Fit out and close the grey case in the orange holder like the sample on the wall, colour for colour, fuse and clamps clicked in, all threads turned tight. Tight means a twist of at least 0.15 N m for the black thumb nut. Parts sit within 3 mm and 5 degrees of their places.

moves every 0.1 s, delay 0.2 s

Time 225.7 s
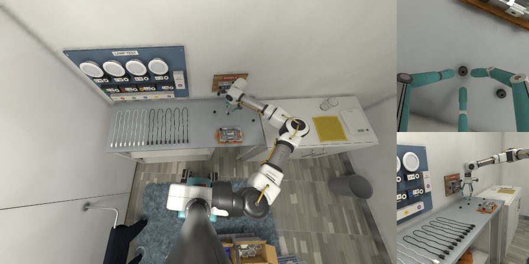C570 R559746384500600500401500510031t500478700i519511699m481511700e610655302

R500510498
R500518498500499499500
R500522498
R499524498
R500522499t500503500i498499500m503498500
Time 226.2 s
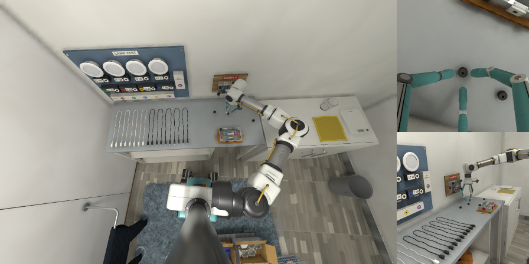C570 R559749384500600500400500510031t500478700i519511699m481511700e610656303

R500517498t500505500i496498500m505497500
R500511498t500505500
Rt500505500i496498500m505497500
R500503499t500505500i496498500m505497500
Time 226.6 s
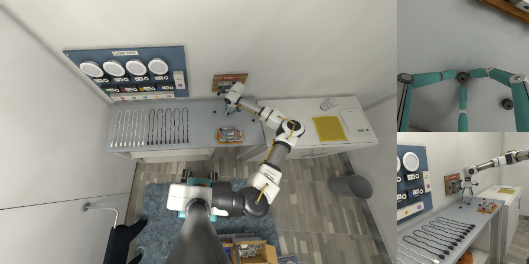C570 R559756384500600499400500509026t500481700i518510699m484510700e608660303

Rt500505500i496498500m505497500
R500501498t500503499i497498499m504498498
R500501498t500508496i490494496m510494495
Rt500513495i484491494m516490493
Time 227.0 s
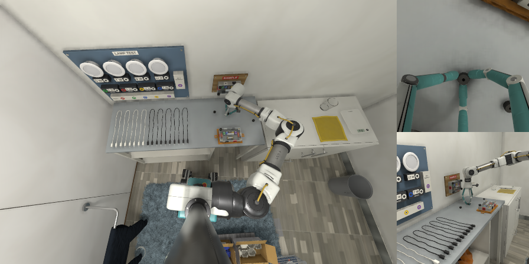C570 R559757384500600500400500509018t500485700i515509700m487508701e608661303

Rt500514495i483490493m518489492
hold
R500499498t500508498i489493496m512492496
R500498498e482503513
